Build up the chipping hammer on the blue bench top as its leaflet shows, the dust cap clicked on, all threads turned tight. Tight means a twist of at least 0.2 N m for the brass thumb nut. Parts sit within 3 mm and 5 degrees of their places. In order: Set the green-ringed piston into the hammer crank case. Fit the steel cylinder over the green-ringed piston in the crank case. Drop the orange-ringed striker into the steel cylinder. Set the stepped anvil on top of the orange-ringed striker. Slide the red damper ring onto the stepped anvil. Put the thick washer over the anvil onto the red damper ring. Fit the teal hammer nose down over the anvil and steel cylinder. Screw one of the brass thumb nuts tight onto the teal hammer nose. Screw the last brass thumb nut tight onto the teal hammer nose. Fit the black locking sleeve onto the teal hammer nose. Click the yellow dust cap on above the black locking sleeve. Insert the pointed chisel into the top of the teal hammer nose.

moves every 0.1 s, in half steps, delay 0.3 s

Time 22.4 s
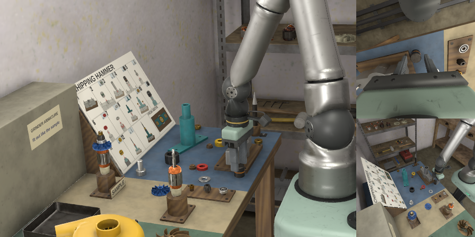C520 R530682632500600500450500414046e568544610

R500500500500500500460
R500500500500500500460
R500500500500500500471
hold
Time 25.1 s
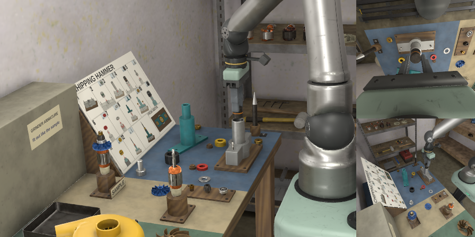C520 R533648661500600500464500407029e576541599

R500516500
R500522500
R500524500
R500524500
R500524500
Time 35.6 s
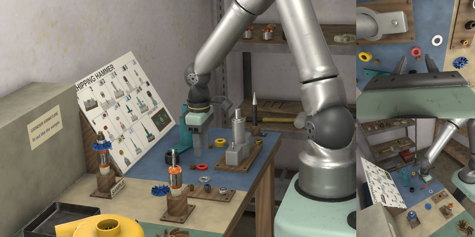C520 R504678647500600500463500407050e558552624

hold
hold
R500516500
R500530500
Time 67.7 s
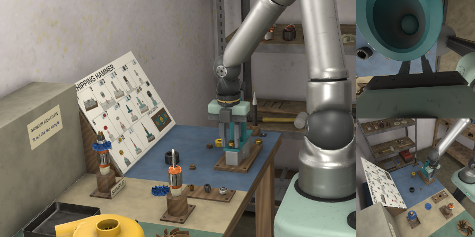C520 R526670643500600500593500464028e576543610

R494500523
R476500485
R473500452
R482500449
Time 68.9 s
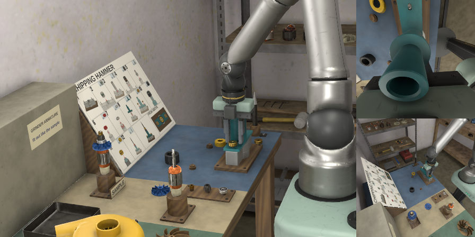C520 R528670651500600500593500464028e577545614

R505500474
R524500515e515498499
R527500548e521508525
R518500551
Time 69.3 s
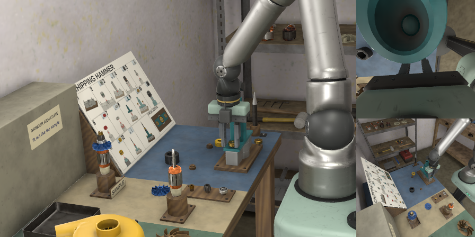C520 R526670643500600500593500464028e575543609

R495500526
R474500484
R473500450
R482500449
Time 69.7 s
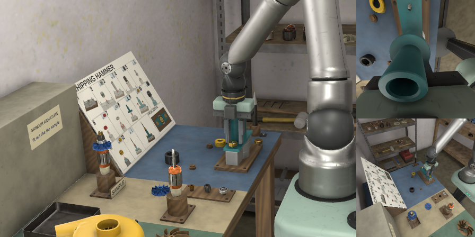C520 R528670651500600500593500464028e578545615

R505500474
R526500516
R529500549
R518500551
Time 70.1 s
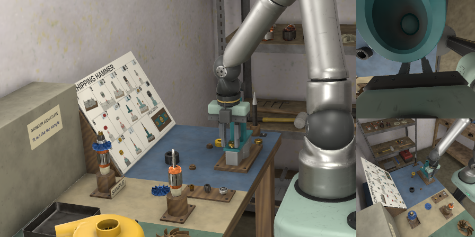C520 R526670643500600500593500464028e576543609

R493500525
R474500484
R473502450
R482500449
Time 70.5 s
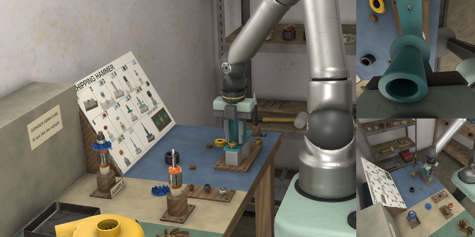C520 R528670651499600500593500464028e578545615

R504500476
R524500515
R530500547
R529502544
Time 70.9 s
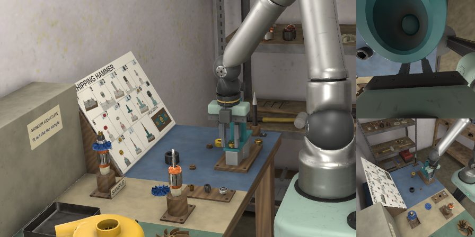C520 R526670643500600500593500464028e575544611

R519502518
hold
hold
R491502501
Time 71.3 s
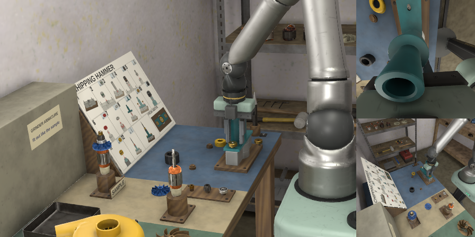C520 R530670650499600500593501464029e578544612

R477502500
R470500477
R473498450
R485498454
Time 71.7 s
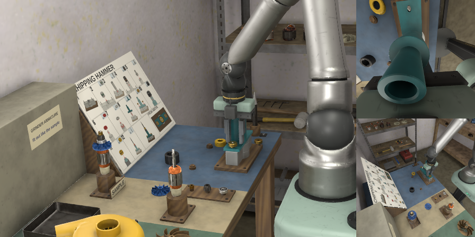C520 R528670651500600500593500464029e577545614

R509500482
R527500520
R527500550e520508528
R515502548
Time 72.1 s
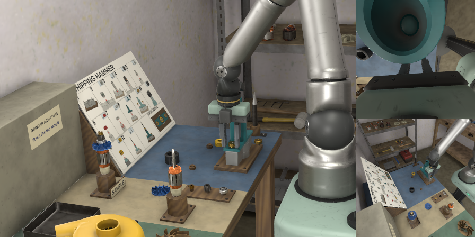C520 R526670643501600500593500464028e575543610

R492502523
R473500480
R474498448
R484498450
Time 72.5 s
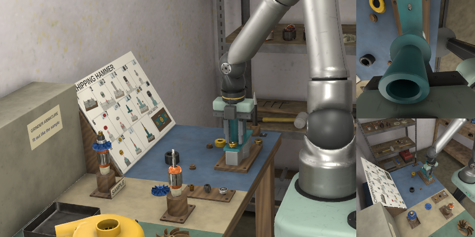C520 R529670651500600500593500464028e578544614

R509500480
R526500522
R526500552
R515502559
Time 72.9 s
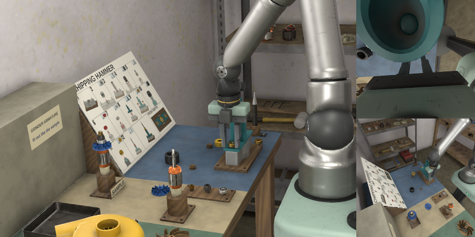C520 R526670643501600500593500464028e576543611

R494502528
R475500480
R474498448
R484498450
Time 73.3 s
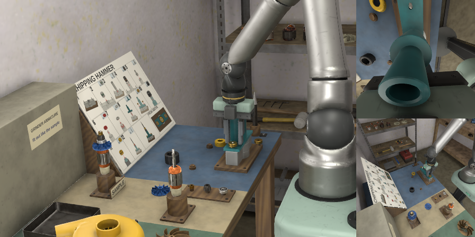C520 R528670651498600499593501464028e578544614

R507500475
R520500505
R517500519
R517500523
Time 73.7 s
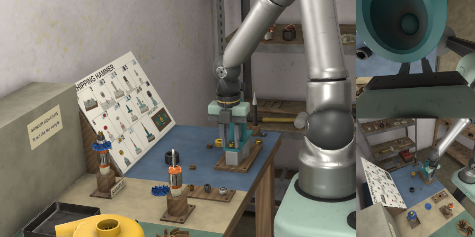C520 R527670643500600500593500464029e576543609

R519502519
R516502514
R516500510
R513500505
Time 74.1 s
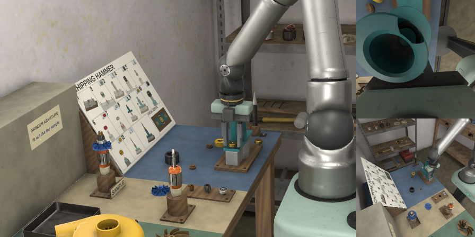C520 R527670646498600500594502465030e577543610

hold
hold
R501500496499500496471
R494500494
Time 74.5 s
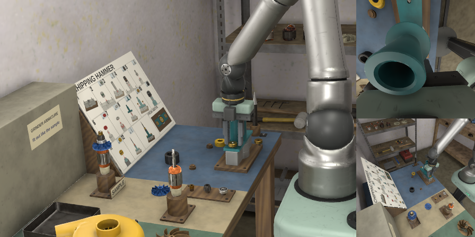C520 R528670648498600500593501464030e577544612

R497502490
hold
R496502492498500499500
hold
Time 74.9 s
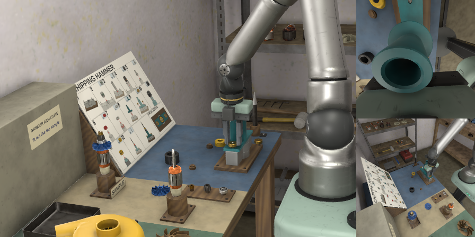C520 R528670648500600501593500464024e576544612

hold
R496502492497528501500
R496502492497554501500
R496502494497562501500
R497502497499564502500
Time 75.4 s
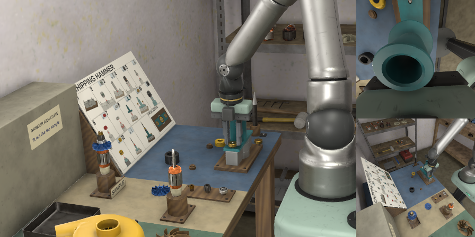C520 R528670648500600501593500464024e576544612

R498502499500566500500
R498502499500560500500
R500500500500538500500
R500500500
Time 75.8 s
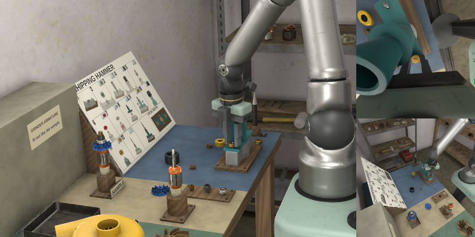C520 R527670647500600500565500424025e574543610

hold
hold
R500500500500500500511
hold
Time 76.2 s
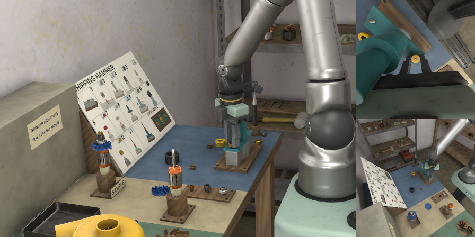C520 R527670647500600500546500411025e573543609

hold
hold
hold
hold
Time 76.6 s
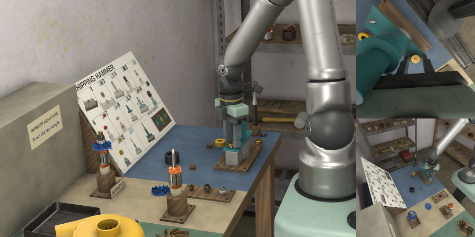C520 R527670647500600500546500411036e573543609

R500474500500500500507
R500446500500498500500
R501422498500494500500
R499406502500492500500
R500400500498492499500
R503402503498492499500
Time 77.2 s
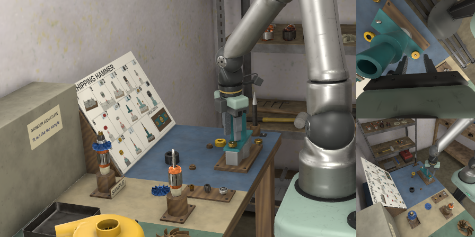C520 R527662647500600500548500412043e574541603

R516418527500492500500
R530438551500492500500
R541466574498490499500
R547492583498490499500
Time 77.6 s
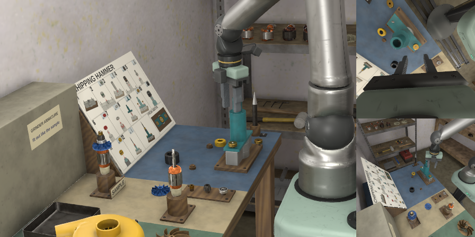C520 R529638649500600501554501416043e575539583

R546526580500492500500
R539552569502492501500
R531574556500492500500e520514581
R526586546501492498500e523520585
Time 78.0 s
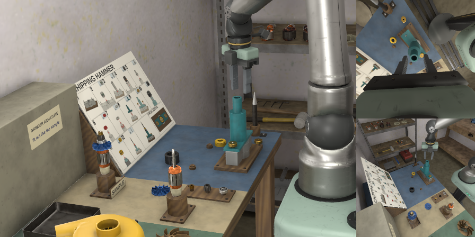C520 R538636666500600500560500420043e577539594

R526590541503492499500
R522590540502492501500
R524590540500492500500
R524586540500492500500
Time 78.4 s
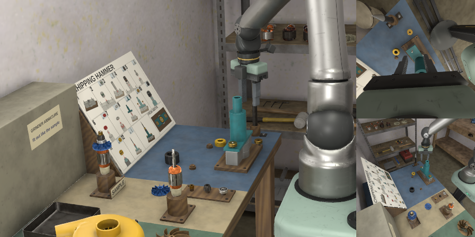C520 R544652676500600499564499423043e580542608

R518576532502492501500
R513564524502494501500
R508548513502496501500
R504532508
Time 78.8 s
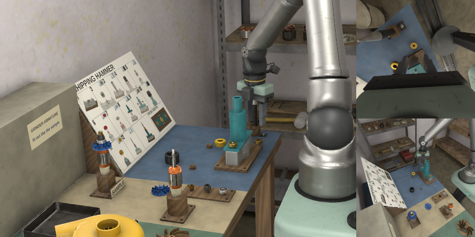C520 R549673685500600499569500428043e583552630

R501516503501498498500
hold
hold
hold
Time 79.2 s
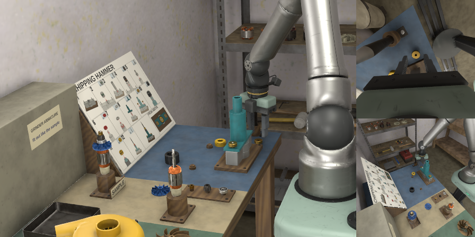C520 R551681687500600500571500429043e583555635

R501516498
R501530498
R500530500
R500518500
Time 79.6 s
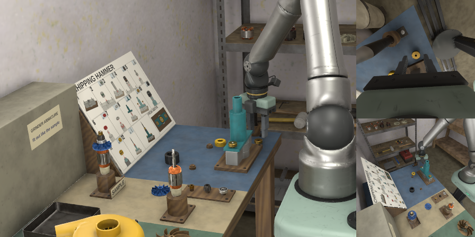C520 R550682687500600500571500430043e583556636

R500510500
hold
hold
hold
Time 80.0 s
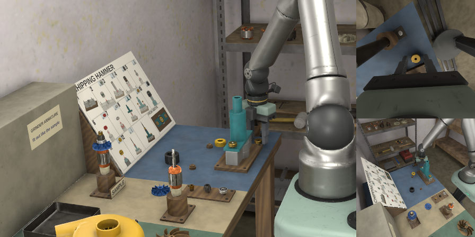C520 R551687687500600500571500430043e582558639

R500498500500500500460
R500500500500500500460
R500500500500500500472
hold
hold
